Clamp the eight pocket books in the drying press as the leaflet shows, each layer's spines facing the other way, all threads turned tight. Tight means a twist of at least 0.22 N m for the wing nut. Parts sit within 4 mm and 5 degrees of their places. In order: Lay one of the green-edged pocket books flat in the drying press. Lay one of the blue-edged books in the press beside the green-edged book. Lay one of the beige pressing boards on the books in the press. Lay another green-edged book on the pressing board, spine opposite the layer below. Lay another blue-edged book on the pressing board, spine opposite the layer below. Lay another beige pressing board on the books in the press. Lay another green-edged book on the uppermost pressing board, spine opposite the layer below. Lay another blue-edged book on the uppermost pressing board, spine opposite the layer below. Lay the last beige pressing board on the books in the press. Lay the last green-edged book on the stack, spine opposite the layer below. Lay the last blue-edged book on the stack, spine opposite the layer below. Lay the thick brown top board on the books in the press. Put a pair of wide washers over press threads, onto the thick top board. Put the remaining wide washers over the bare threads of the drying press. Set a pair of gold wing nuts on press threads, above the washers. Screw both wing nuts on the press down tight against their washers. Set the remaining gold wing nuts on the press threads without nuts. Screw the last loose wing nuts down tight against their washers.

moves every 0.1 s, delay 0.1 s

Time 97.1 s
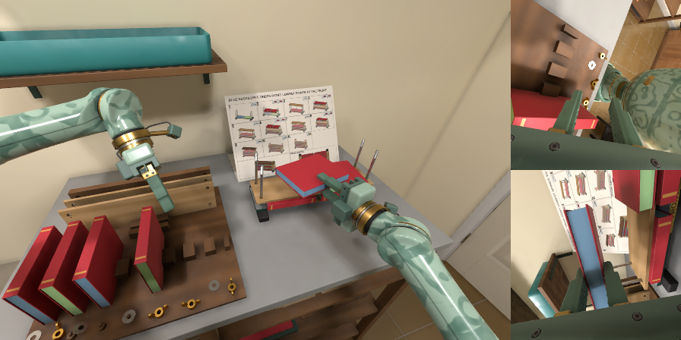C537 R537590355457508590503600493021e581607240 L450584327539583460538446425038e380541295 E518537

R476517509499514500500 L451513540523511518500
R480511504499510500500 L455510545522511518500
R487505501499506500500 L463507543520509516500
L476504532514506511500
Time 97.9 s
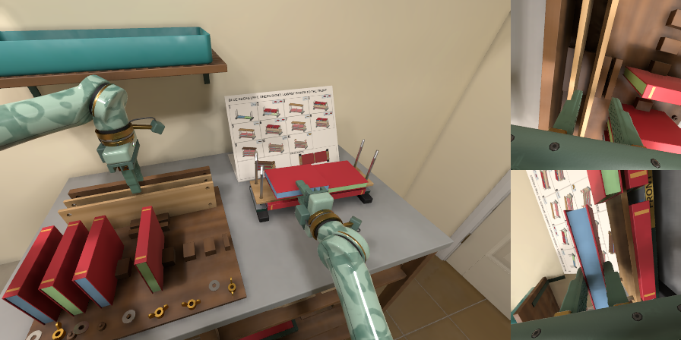C537 R526599360478511597502599489021e548613238 L421591353501600499529499404038e379538294 E518537

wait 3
R500498500
hold
hold
R500498499
hold
L500500499500500500483
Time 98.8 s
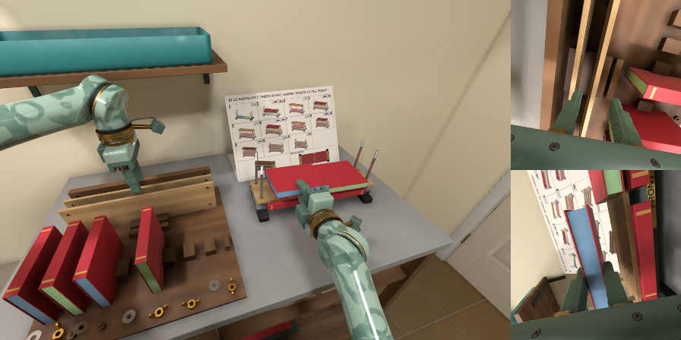C537 R526598360478511597502599489021e548613238 L422591353500600500529500404038e379538294 E518537

R498500499 L500507499
R497502499 L499515499
R495506499501501499500 L499525499
R494509499 L499533499
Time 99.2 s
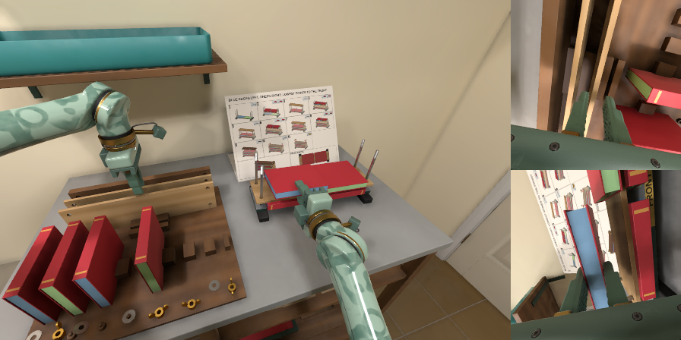C537 R526600360479511597502599489021e548613238 L421596353500600500529500404021e379540294 E518537

R496512499e503502497 L500533499
R498513499501500500500e508502497 L500528499500500500500
R500512499e505502498 L500520499
R500507499 L500512499
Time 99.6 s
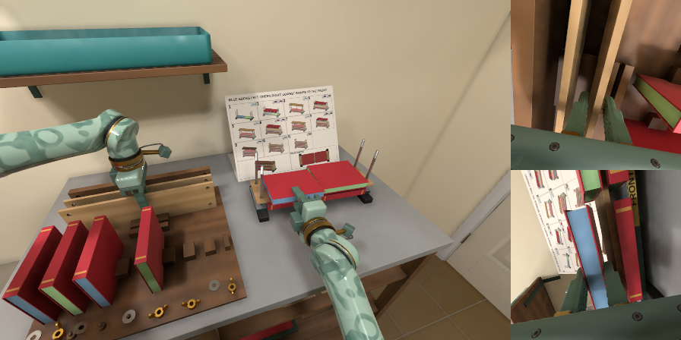C537 R524605360479511597503599490021e548614237 L421609353500600499529499404021e380544295 E518537

L500506499
R500500499501500500500
hold
hold
